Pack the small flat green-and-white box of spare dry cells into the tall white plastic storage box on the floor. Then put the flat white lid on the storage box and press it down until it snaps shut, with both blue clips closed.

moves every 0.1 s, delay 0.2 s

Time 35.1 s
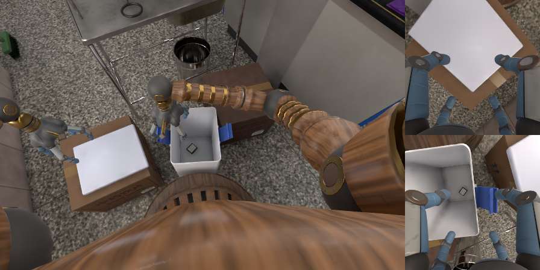C566 R459691343497600502434496575140t500420679i579500679m499579679r420500679e564638339 L353694321519598494542486410139t500580679i579500679m500421679r421500679e333601224

R456502470501507505500e464507491
R456501469501507506500e464504491
R456501469501507506500e464504490
R456501470501507506500e464504489
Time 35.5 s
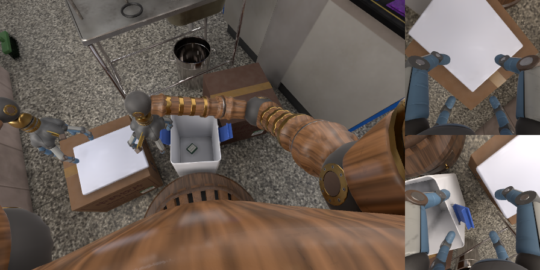C566 R440692330491600504443492582140t500420679i579500679m499579679r420500679e548642335 L353694321519598494542486410139t500580679i579500679m500421679r421500679e333601224

R458501471500507506500e465502488
R464501475500506505500e470501489
R474500482500504504500e479500492
R485500490500502503500
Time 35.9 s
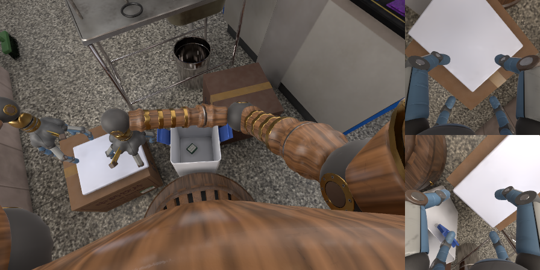C566 R420693317485599506454488588140t500420679i579500679m499579679r420500679e532643330 L353694321519598494542486410139t500580679i579500679m500421679r421500679e333601225

R494499497
hold
R501499499500500501500
hold
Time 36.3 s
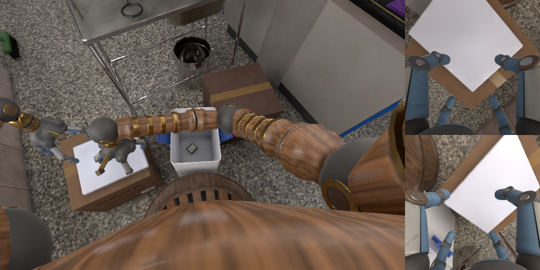C566 R412693312482598506458487590140t500420679i579500679m499579679r420500679e525643328 L353694322519598494542486410139t500580679i579500679m500421679r421500679e333601225

R500504500 L500503499
R500514500 L500513499e501504504
R500526499 L501524499
R500537499 L501534498
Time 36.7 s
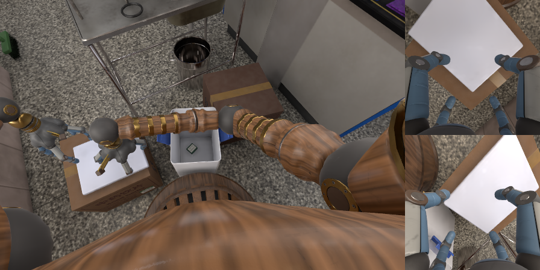C566 R412693312481598506458486590140t500420679i579500679m499579679r420500679e526644328 L353694322519598494542486410139t500580679i579500679m500421679r421500679e333602225

R500541500501500501500e505509490 L500538498500500501500
R500536500e504506492 L501534499
R500526501e502505493 L501525500
R501518499e501505495 L501518499
